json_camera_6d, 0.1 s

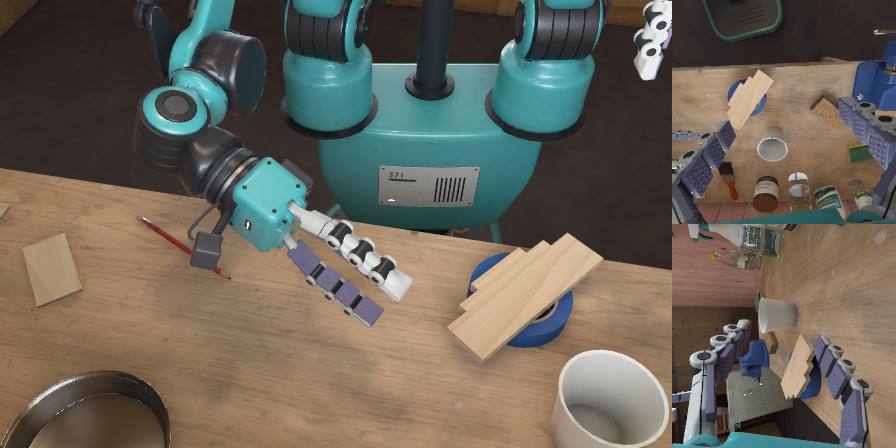R 39 68 584, 78 62 -8, -22 39 89, 78. L 325 -127 527, 3 66 75, 100 2 -5, 116. Camera 602, -3 -66 -75
{"right": {"position": [0.039, 0.068, 0.584], "rotation": [-0.589, 0.676, -0.443, -0.218, 0.395, 0.893], "gripper": 0.078}, "left": {"position": [0.325, -0.127, 0.527], "rotation": [0.047, -0.753, 0.657, 0.998, 0.016, -0.053], "gripper": 0.116}}

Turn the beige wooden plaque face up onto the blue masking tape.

{"right": {"position": [0.039, 0.066, 0.581], "rotation": [-0.588, 0.675, -0.445, -0.211, 0.404, 0.890], "gripper": 0.114}, "left": {"position": [0.325, -0.127, 0.526], "rotation": [0.047, -0.752, 0.658, 0.998, 0.016, -0.053], "gripper": 0.116}}
